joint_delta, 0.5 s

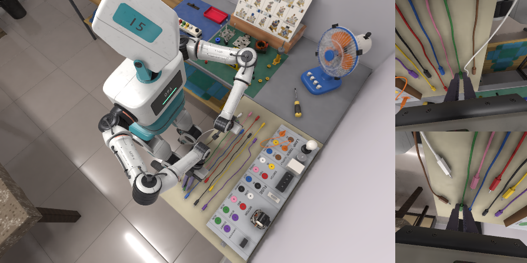R joints 103 25 -127 113 -92 91 -1, 369 -256 23, -4 -56 -83, 100 -8 1, 12. L joints 96 16 -117 103 -95 98 -9, 408 184 28, 6 56 -83, -100 10 0, 12. Torso joints 325. Base. Camera 564 -332 1096, -26 31 -91, 84 54 -6

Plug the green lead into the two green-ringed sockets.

R594659547608484453492488 L562550617546558466481488 T501 B500500500
